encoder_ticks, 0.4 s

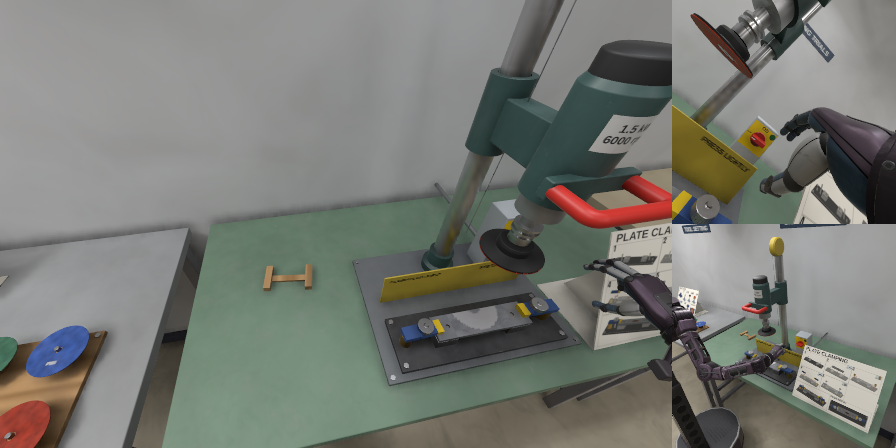R joints -13 40 53 80 106 -56 -69, 392 -549 212, 71 7 -70, 70 7 71, 62, tips 12 2 104, 20 76 105, 5 76 105, -8 34 56, -18 32 50. Torso joints 805. Base. Camera 131 -10 669, 72 -5 -69, -8 -100 0
1901,2500,2649,2960,3256,1406,1262,62,12,2,104,20,76,105,5,76,105,-8,34,56,-18,32,50,805,0,0,2048

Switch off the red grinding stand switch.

1860,2498,2682,3006,3254,1400,1305,62,12,2,104,20,76,105,5,76,105,-8,34,56,-17,32,49,805,0,0,2048
